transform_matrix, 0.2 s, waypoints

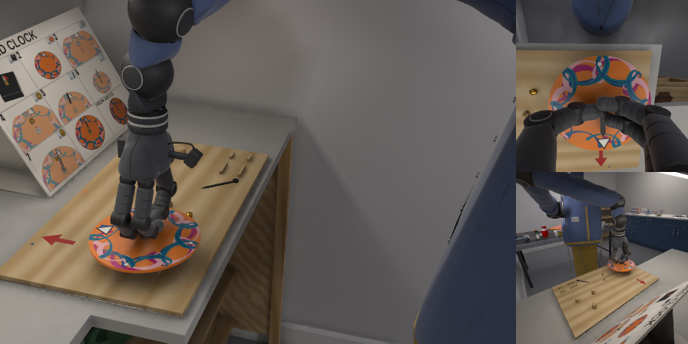R 596 236 68, -2 7 -100, -39 92 8, 0, tips 0 -12 158, 15 1 155, -15 14 162. Base. Camera -61 734 631, 57 -66 -49, -75 -67 3
matrix: -0.921 -0.390 -0.023 0.596 -0.391 0.918 0.074 0.236 -0.007 0.077 -0.997 0.068; gripper: 0.000; thumb: 0.000 -0.012 0.158; index: 0.015 0.001 0.155; middle: -0.015 0.014 0.162
base: 0.000 0.000 0.000

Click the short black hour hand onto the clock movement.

matrix: -0.915 -0.402 -0.029 0.595 -0.403 0.913 0.065 0.237 0.000 0.071 -0.997 0.069; thumb: 0.000 -0.014 0.158; index: 0.015 0.003 0.156; middle: -0.015 0.016 0.162
